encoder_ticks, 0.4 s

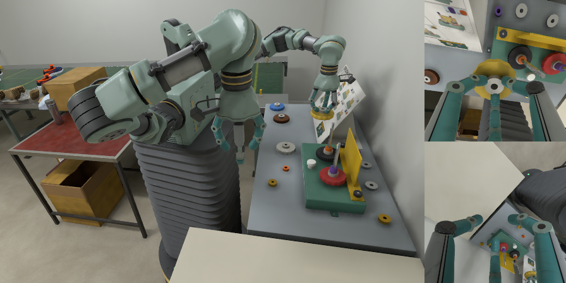R joints 154 55 -123 98 -106 137 57, 380 -357 404, 0 0 -100, -34 94 0, 52, tips 0 -34 146, 30 17 146, -29 17 146. L joints 116 38 -109 88 -104 108 -29, 535 235 235, 0 0 -100, 76 -65 0, 28, tips 0 21 147, 20 -12 146, -18 -11 145. Torso joints 357. Base. Camera 541 -806 736, -38 75 -54, 91 39 -10
3797,2672,654,3166,844,3611,2693,52,0,-34,146,30,17,146,-29,17,146,3371,2476,810,3046,866,3277,1722,28,0,21,147,20,-12,146,-18,-11,145,357,0,0,2048

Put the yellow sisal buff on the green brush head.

3797,2672,655,3166,845,3611,2694,51,0,-33,147,29,16,146,-29,17,146,3376,2330,823,2880,892,3317,1693,13,0,13,144,9,-4,141,-10,-7,142,357,0,0,2048
